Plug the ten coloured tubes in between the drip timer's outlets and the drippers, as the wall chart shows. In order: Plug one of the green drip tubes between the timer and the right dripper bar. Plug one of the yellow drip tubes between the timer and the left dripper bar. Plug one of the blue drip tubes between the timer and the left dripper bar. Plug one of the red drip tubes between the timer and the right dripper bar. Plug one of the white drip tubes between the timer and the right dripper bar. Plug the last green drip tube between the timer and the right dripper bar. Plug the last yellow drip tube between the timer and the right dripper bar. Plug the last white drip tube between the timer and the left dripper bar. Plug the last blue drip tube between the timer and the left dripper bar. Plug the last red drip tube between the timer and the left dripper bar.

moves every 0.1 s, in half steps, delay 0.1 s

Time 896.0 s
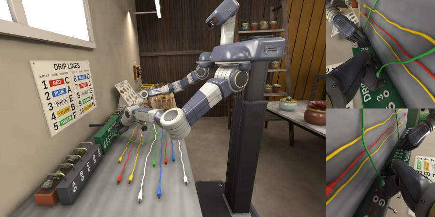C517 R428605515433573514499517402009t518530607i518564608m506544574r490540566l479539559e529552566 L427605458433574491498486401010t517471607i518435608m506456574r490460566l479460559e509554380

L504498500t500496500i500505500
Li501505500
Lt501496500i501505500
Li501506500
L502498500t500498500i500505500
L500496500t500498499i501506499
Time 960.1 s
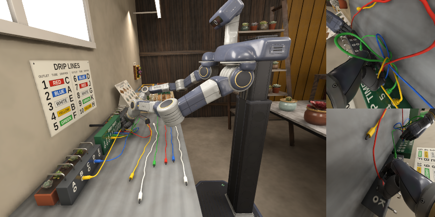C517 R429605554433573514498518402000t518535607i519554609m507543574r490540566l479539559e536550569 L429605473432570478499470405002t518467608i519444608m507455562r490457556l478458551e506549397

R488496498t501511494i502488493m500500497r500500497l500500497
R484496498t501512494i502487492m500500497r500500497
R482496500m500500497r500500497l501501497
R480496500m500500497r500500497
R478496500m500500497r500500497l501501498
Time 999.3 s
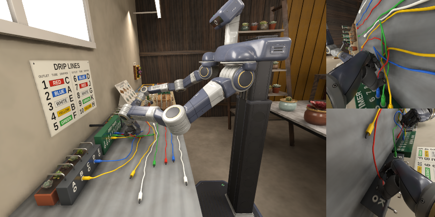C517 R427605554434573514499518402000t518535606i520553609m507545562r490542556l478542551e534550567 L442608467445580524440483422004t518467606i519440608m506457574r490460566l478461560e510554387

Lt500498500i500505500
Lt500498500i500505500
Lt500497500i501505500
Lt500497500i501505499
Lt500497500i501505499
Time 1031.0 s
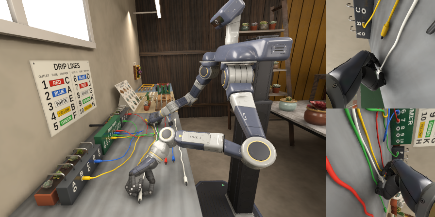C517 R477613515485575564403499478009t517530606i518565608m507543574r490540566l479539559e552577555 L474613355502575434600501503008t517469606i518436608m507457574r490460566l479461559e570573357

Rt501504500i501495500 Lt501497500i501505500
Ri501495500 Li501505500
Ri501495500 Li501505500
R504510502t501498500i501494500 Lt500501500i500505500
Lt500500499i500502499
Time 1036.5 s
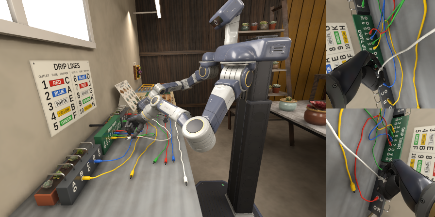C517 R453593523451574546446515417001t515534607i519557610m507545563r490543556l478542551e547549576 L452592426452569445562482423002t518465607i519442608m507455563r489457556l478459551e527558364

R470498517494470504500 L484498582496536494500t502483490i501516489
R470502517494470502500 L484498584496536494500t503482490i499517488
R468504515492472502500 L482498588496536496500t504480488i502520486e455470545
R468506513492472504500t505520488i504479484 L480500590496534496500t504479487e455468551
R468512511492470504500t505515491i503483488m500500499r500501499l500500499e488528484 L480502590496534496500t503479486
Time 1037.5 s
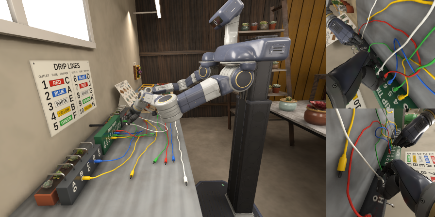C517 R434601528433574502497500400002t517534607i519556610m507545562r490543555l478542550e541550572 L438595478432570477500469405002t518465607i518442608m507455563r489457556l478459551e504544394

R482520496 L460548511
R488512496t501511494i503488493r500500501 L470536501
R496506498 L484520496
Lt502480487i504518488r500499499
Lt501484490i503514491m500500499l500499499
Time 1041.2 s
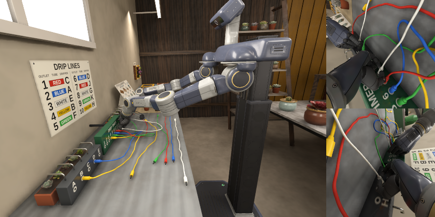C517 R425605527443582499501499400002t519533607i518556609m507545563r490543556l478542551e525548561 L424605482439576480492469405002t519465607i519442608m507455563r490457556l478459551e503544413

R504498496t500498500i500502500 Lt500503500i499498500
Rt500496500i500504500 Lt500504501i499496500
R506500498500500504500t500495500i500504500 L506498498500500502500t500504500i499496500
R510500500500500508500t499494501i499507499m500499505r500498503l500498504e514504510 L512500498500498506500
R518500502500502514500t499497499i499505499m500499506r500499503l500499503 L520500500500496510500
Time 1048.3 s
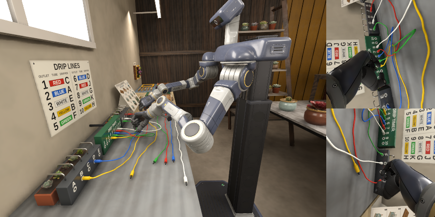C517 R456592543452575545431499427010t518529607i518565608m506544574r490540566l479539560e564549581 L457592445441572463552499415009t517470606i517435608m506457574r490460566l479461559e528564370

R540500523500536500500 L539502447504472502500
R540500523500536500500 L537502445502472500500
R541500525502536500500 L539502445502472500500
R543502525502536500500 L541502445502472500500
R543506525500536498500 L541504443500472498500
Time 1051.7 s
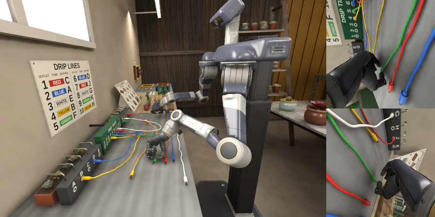C517 R483607561501576566400500502010t518529607i518565608m506544574r490540566l479539560e578574563 L484612406485575435592487463009t517470606i517435608m506457574r490460566l479461559e557577364

L500502500508500518500
L502500498506500514500
L502498498504500510500
L502498500
hold
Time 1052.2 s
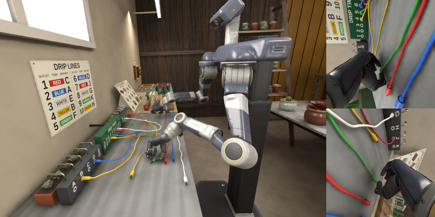C517 R483606561501575566400500502010t518529607i518565608m506544574r490540566l479539560e578574563 L483613407476575439593499463009t517470606i517435608m506457574r490460566l479461559e561576362

hold
hold
hold
L504496498500508500500
R502500500 L504494498500514500500
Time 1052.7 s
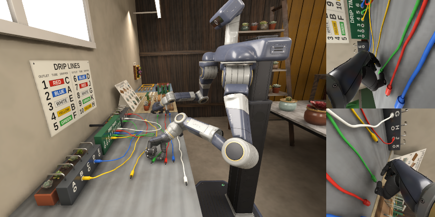C517 R483607561501575566400500502010t518529607i518565608m506544574r490540566l479539560e578574563 L483613407476575439593500463009t517470606i517435608m506457574r490460566l479461559e561576361

R502508500 L500496498
R502518502 L498504502500504500500
R502526502 L496504504
R502528500 L496502502
R502524500 L500506500
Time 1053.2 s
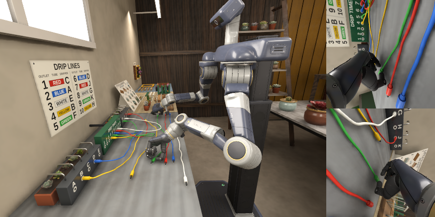C517 R483609561501575566400500502010t518529607i518565608m506544574r490540566l479539560e579575563 L482613407472575441590500456009t517470606i517435608m506457574r490460566l479461559e561573359

R502518500 L504510498
R502510500 L506508498
Li500501500
hold
Rt501501500i500498500
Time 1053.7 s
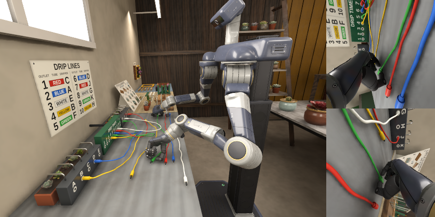C517 R483613561501575566400499502010t517530606i518565607m506544574r490540566l479539560e579576562 L482613407471575441590501456009t517470606i517434608m506456574r490460566l479461559e561573359

Rt501504499i501496499m500500498r500500498l500501498 L502508500t501498500i501503500
Rt501508497i501492497m500500497r500500497l500500497 Lt501494498i501506498m500500498r500500497l500500498
Rt502511496i502489496m500500497r500500497l501500497 Lt502490496i502510496m500500497
Rm500500497r500500497l501500497 Lt501490496i502511496m500500497r500500497l501500497
Rm500500497r500500497 Lm500500497r500500497
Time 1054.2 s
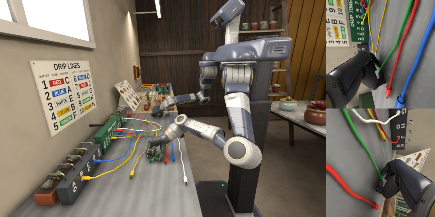C517 R483614562501575566400499502002t517535604i518560605m506544571r490540563l479539557e579576562 L482614407471575441590500457002t518465604i518439605m506456572r490460564l479461558e561574359

Rt501508497i501492497m500500497r500500497l500500498 Lt501493498m500500497r500500497l501499498
Ri501491497m500500497r500500497l500500498 Lt501493497i501509497m500500497r500500497l500500498
Rt502508497i502490497m500500497l500501498 Lt501492497m500500497r500500497l500500498
R502504500m500500497r500501498l500501498 L502504498m500500497l500500498
R502500500 L502500498i502510496m500500497r500499497l500499498
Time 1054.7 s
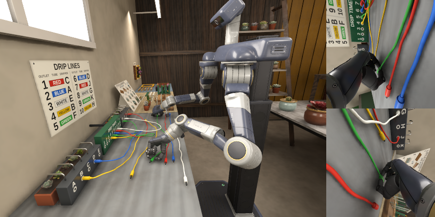C517 R483613561500576566400499502001t517536605i518560606m506544567r490540559l479540553e579576562 L482614407471575441590501456001t518463604i518439606m506456567r490460560l479460554e561574359

R502494498t501509495i501489495m500501497r500501498l500501498 L502492498
R504484498 L502484500t501491496i502511495m500499498l500499498
R504474498t501509496i502491496r499501499l500501499 L502476502t500493497i501509496m500499498r499499499
R504472496t500506498i501495498 L504472502t500496498i501506497l500499499
R502476496t500504498i501496498r500502499 L502474502t500497499i501504498r500499499
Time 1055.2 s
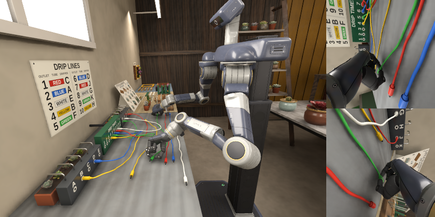C517 R483611561501576565400500502002t518535606i518559607m506545563r490541557l478541551e579575562 L482611407472575441590500456001t518463605i518440607m506455563r490459557l478459551e560573359

R500484498 L502486500r500498499
L502496500
Lt500496498i501505497
hold
B501500500
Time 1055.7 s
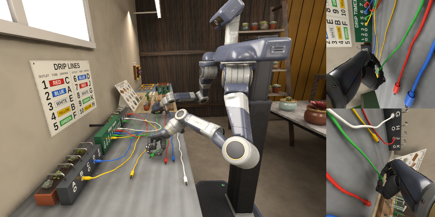C517 R483607561501576566400500502002t518535606i519559607m507545563r490543556l478542551e578575563 L482607408472575441590500457001t518464606i518440607m506455563r490457556l478458551e560573359

B508500500
B519500500
L496502500 B525500500
B520500500
B509500500
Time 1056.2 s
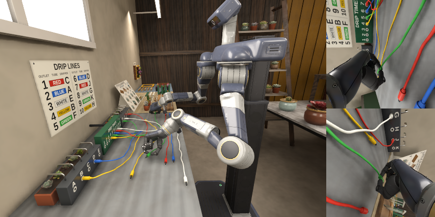C517 R477607561501575566400500502002t518535606i519559607m507545563r490543556l478542551e571575563 L476607408471575441590500456001t518464605i518440607m506455563r490457556l478458551e553573359

hold
hold
hold
hold
hold
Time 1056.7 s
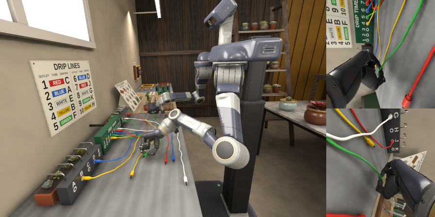C517 R475606561501575566400499502002t518535606i519559607m507545563r490543556l478542551e569575563 L474607408471575441590500456001t518464605i518440607m506455563r490457556l478458551e551573359

hold
hold
hold
hold
hold
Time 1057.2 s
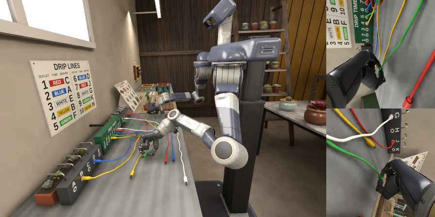C517 R474607561501575566400500502002t518535606i519559607m507545563r490543556l478542551e569575563 L474607408471575441590500456001t518464605i518440607m506455563r490457556l478458551e551573359

R496488500500494498500t501505497i501494497 L492484516500504500500i501506497
R490476502500486496500t501508496i502492496 L485466532498510498500t501492497i502509496
R486468504500478494500t501509496 L479458546496516498500t501492496
R482466504502472492500i501491495 L473460555494522498500i501509495
R478466504502466492500 L471466559494524498500t501491496
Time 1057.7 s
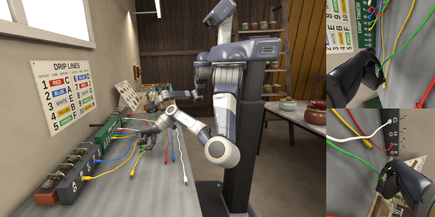C517 R472603561497575566400503492002t518535606i520559607m507545563r490543556l478542551e568572567 L470601414468575442587498450001t518464606i520440608m506455563r490457556l478458551e545574363

R476470502502466492500t501511495i501490494 L471472559494524498500t501489494i501511493
R476476504502466492500t501513493i502488493 L473480559494526498500t501487493i502513492
R476478504502464492500t502515492i503486492 L475484559494526496500t502485491i503515491
R474482507502464494500t502517490i504484490 L475488557494526496500t502483489i504517489e444476521
R472486507502466496500t502519488i504483489 L477492558494526498500t502481488i504518488e448474519
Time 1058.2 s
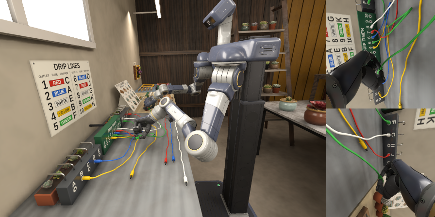C517 R464596562482575564409512461002t518535606i518559607m507545563r490543556l478542551e565559577 L462595431457572446573491432001t518464606i518440607m506455563r490457556l478458551e529572370

R472488507502466498500t502521486i504481487 L479494558494526498500t502480487i504519487
R472490507502464498500e491444526 L481494556494526498500
R472492507502464500500e489440526 L481494554494526498500
R472492509500464502500e488440522 L479496556494526496500
R474496509498464502500e486444516 L481496556496526496500
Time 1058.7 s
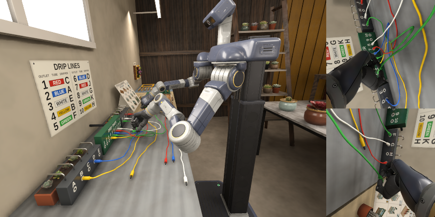C517 R455593564464574557427516433001t518535606i519559607m507545563r490543556l478542551e563545584 L455593447447570453554485417001t518464606i518440607m506455563r490457556l478458551e515565376

R472496509498464502500e482450512 L481496556496526498500
R472498507496464502500 L481498556494526498500
R472498509496464504500 L481498556494526496500
R470500507494464504500 L481498558496524496500
R470506505492464504500t502519488i503482488 L479500558496524498500
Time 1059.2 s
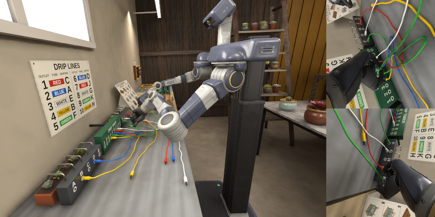C517 R447593567446574540453513413001t518536606i519559607m507545563r490543556l478542551e559535586 L448593464439570462531477408001t518464606i518440607m506455563r490457556l478458551e505559385

R472510503492464504500e464548479 L477500560494526498500
R474516503492464504500e456534479 L477502562494526496500
R474522501492464504500t502517490i503484490 L473506565496524496500
R476528498490466502500t501513493i502488493m500501499r499501499l500501499 L467514561496524498500
R476532496492474502500t500509495i501491495 L461534543496520498500
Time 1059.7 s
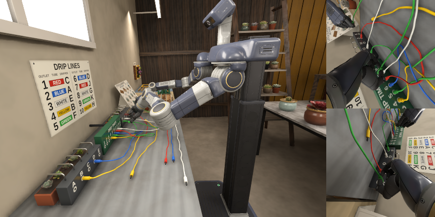C517 R438597568434574514484504401001t518535606i519559607m507545563r490543556l478542551e549547581 L441594482434570473509471405001t518464606i518440607m506455563r490457556l478458551e498552398

R476530498496484502500 L456550523498512500500
R480524496 L462548507500506500500e499502528
R486516496500498500500 L472536499
R494506498 L484518496
R500500500 Lt501482488i504518488
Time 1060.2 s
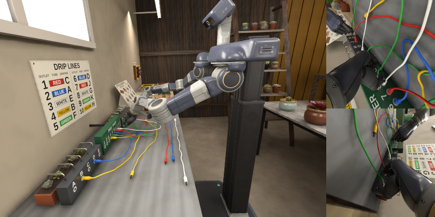C517 R432605567433574501498499400002t518535606i518559608m506546562r490544555l478543550e536550574 L431604489432570478499469405001t518464606i518440607m506455563r490457556l478458551e497551407

Lt501486492i503514491m500499499r500499499l500499499
Lt500490495i502510494
Lt500491496i502509495
Lt500491495
Ll500501500
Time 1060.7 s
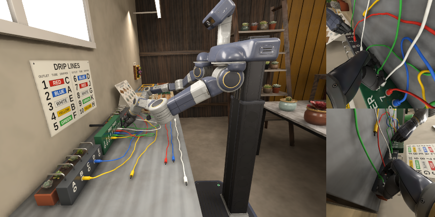C517 R431605567433574501498500400002t518535606i518559608m506546562r490544555l478543550e535550574 L430605489432570478498469405001t518464606i519440608m506454562r490456555l478457550e497551407

hold
hold
hold
R502496498
R502496496
hold
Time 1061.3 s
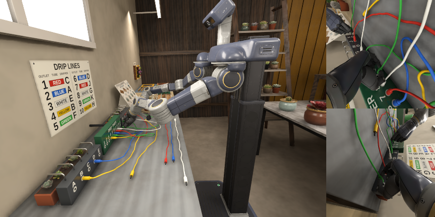C517 R431605567433574501498500400002t518535606i518559608m506546562r490544555l478543550e535550574 L430605489432570478498469405001t518463606i520440608m506454562r490456555l478458550e497551407

hold
hold
R496498498500500492500 L498496498500494494500
R490498498502498484500 L492494496500488490500
R486498498502498488500 L488496496500490494500
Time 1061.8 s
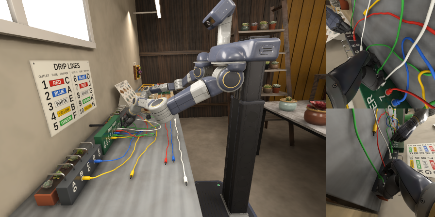C517 R431605567435576501498499400002t518535606i518559608m506546562r490544555l478543550e534549574 L430605489434571477500469405001t518463606i520440608m506454562r490456555l478458550e496551408

R488498498 L490498498
R492496498 L492496498
R494496498 L494496498
R492496498 L492498498
R490496496 L490498498
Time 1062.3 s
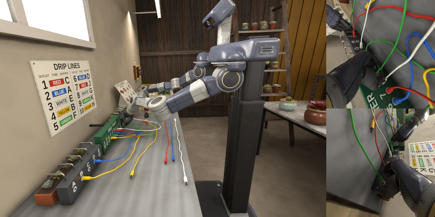C517 R427605567439579501499500400002t518535606i518559608m506546562r490544555l478543550e527547571 L426605489437573474503469405001t518463606i520440608m506454562r490456555l478458550e496549411

R488496496t500511495i502490494m500499501r500500501l501499501 L486498496
R486496496t501513493i503488492 L486498494t502489495i501512493m500501501r500501501l501500501
Rt501515491i503486491 L488498494t501487494i501513492
Rt501517490i502484490 Lt502485492i502515491
Rt501519488i500483489 Lt502483490i503517490
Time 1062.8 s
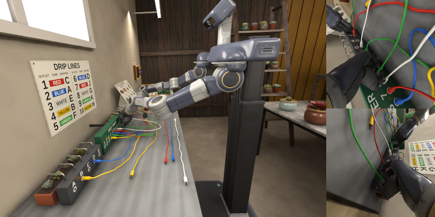C517 R425605567439579501499500400001t518535606i521558607m507545563r490543556l478542551e523546568 L424605489437573474502469405001t518464606i518440607m506455563r490457556l478458551e496549413

Rt502521487i502482488 Lt502481488i504518488
Rt502516490i502485491 Lt501484491i503515491
R500496498t500506497i500495497 L500500494t500495497i500505497
R504496498t500499500i500501500 L502500496t499501500i499499500
Rt500497500i500502500 Lt500503500i499498500
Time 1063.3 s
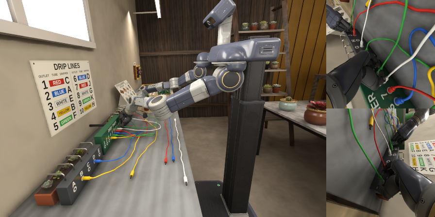C517 R425605567439579501499500400002t518535607i519559607m507545563r490543556l478542551e523546569 L424605489437573474503469405001t519464606i519440607m506455563r490457556l478458551e496549413

Rt500496500i500504500 Lt500505502i499497500
R508498496500500502500t500496500 L506498498500502500500
R514498496500500506500m500499502r500499502l500499501 L512498498500504502500t500502500i500498500
R522500498500502510500i499501501m500499506r500498503l500499503e534514517 L520500500500506506500t500501499m500501504r500501502l501502502
R526500495500502512500i499501501m500498507r500497504l500499503e538514521 L524500500500510508500t500501499m500502507r500502506l501503503
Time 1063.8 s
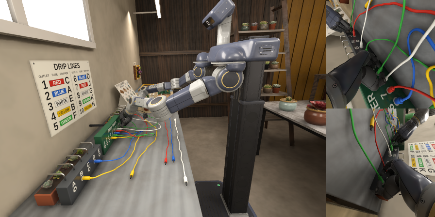C517 R426605567436577501499500400008t518530606i519563607m507544564r490543557l478541552e526547570 L425605489435572475501469405007t518468607i518436607m506455563r490457556l478458551e496549411

R520498496500500508500m500499507r500499505l501499505e526512509 L516500500t499502500m500502507r500501505l500502505
Rm500500505e504506500 L506500498m500500506r500501503
Rm500501504r500500504l500500503 Lm500499504r500500502l500501503
Rr500500502l500500502 Lm500499503r500500502l501500502
Rr500500502l500500502 Lr500500502l501500502
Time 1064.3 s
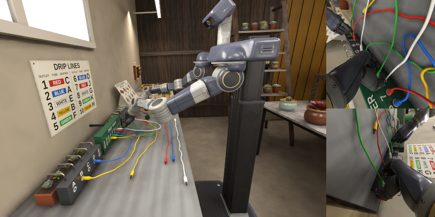C517 R429605566433574501498500400008t518530606i518564608m507543573r490541563l478540557e533549573 L428605489433570478498469405008t518470607i518436607m506457572r490459562l478461557e497551409

Rr500500502 Lm500500501r500500502
Lm500500501r500500502l500500502
Rl501499501
Lr500501501
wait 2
L502498496
hold
